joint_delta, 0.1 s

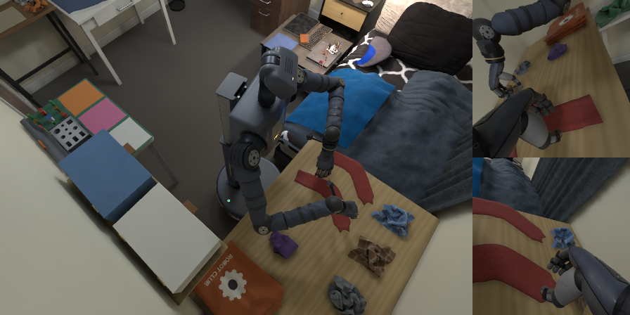R joints 34 29 -40 103 39 -71 9, 553 -106 80, 2 1 -100, 82 57 3, 36, tips 15 22 124, 21 72 125, 4 73 125, -12 73 122, -28 75 109. L joints 49 45 -76 126 54 -57 7, 369 40 79, 0 -1 -100, -32 95 -1, 36, tips 15 -22 124, 21 -72 125, 4 -73 125, -13 -73 122, -28 -75 110. Torso joints 721. Base. Camera 280 -610 1310, -24 37 -90, 87 49 -3

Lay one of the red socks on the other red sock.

R504493495456512531466501t500500500i500500500m500500500l500500500 L503462475463532519424499t500500500i500500500m500500500r500500500l500500500 B500500500
